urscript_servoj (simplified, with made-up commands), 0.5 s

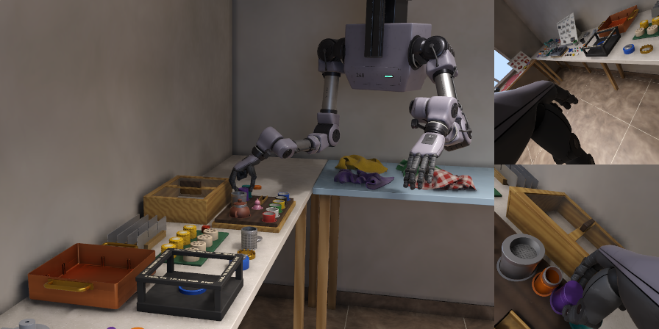R joints 4 -3 89 -33 -72 58, 473 -334 75, 0 0 -100, 60 -80 0, 37, tips 15 19 124, 23 72 125, 5 71 125, -12 42 57, -28 39 51. L joints 25 25 92 25 -80 1, 592 425 246, 0 0 -100, -100 0 0, 96, tips 15 12 123, 26 -105 124, 5 -106 125, -16 -106 122, -40 -102 103. Torso joints 612. Base. Camera 2155 1108 628, -75 -63 -20, -65 76 0
right: servoj([0.0619, -0.0476, 1.5587, -0.5837, -1.2500, 1.0049])
right: rq_move(156)
right: set_thumb([0.015, 0.019, 0.124])
right: set_index([0.023, 0.072, 0.125])
right: set_middle([0.005, 0.071, 0.125])
right: set_ring([-0.012, 0.042, 0.057])
right: set_little([-0.028, 0.039, 0.051])
left: servoj([0.4370, 0.4386, 1.6074, 0.4356, -1.3952, 0.0160])
left: rq_move(0)
left: set_thumb([0.015, 0.012, 0.123])
left: set_index([0.026, -0.105, 0.124])
left: set_middle([0.005, -0.106, 0.125])
left: set_ring([-0.016, -0.106, 0.122])
left: set_little([-0.040, -0.102, 0.103])
set_torso([0.612])
set_base([0.000, 0.000, 0.0000])

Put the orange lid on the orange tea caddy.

right: servoj([0.0154, -0.0232, 1.7437, -0.5386, -1.3674, 0.9398])
right: rq_move(113)
right: set_thumb([0.015, 0.013, 0.124])
right: set_index([0.024, 0.080, 0.125])
right: set_middle([0.005, 0.081, 0.125])
right: set_ring([-0.011, 0.040, 0.066])
right: set_little([-0.027, 0.037, 0.058])
left: servoj([0.4357, 0.4387, 1.6088, 0.4356, -1.3954, 0.0166])
set_base([0.000, 0.000, 0.0001])
